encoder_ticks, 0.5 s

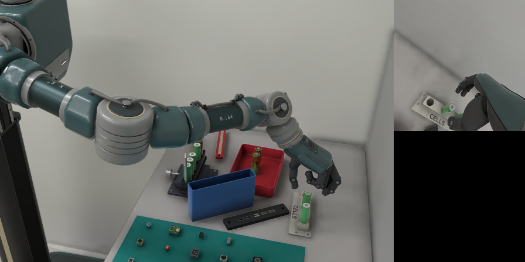R joints 81 20 -91 65 52 -58 59, 732 -47 891, 2 1 -100, 100 -4 2, 51, tips 15 14 125, 24 79 125, 7 80 125, -10 40 66, -22 39 60. Torso joints 686. Base. Camera 655 -917 1568, -18 83 -54, 98 21 0
2964,2281,1010,2784,2638,1385,2716,51,15,14,125,24,79,125,7,80,125,-10,40,66,-22,39,60,686,0,0,2048

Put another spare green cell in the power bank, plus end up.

2938,2278,1006,2782,2611,1402,2734,11,15,35,125,24,58,125,7,57,125,-10,41,66,-21,39,60,686,0,0,2048
